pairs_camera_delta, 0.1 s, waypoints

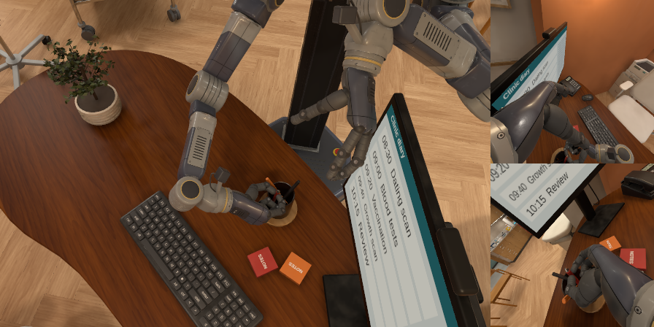R 84 75 915, 69 -35 63, 60 77 -22, 0, tips 17 35 106, 19 55 108, 6 44 65, -10 42 57, -21 41 52. L 117 -30 612, -65 60 47, -46 -80 38, 96, tips 15 12 123, 21 -106 124, 4 -106 125, -13 -107 122, -28 -104 102. Camera 1696, 3 -51 -86

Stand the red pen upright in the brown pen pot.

R: position x=+0 y=+2 z=+7 rotation rx=-0.8 ry=+0.0 rz=-0.1 grip=+1 thumb thumb_x=+0 thumb_y=+4 thumb_z=-2 index index_x=+0 index_y=-4 index_z=-3 middle middle_x=+0 middle_y=+0 middle_z=+0 ring ring_x=+0 ring_y=+0 ring_z=+0 little little_x=+0 little_y=+0 little_z=+0 | L: position x=+0 y=+0 z=+0 rotation rx=-0.1 ry=+0.0 rz=+0.0
